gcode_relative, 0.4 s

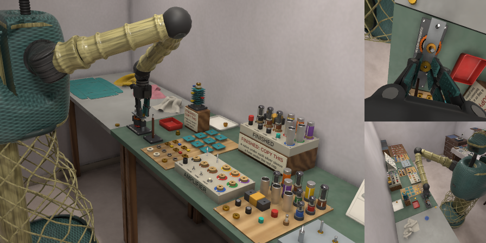R 533 -113 112, -1 0 -100, 100 -1 -1, 23. Base. Camera -321 -1737 819, 52 77 -38, 83 -55 2

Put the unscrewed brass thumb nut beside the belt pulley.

G91 G1 X0.0 Y-0.6 Z1.6 A0.0 B0.0 C0.0 S9.9
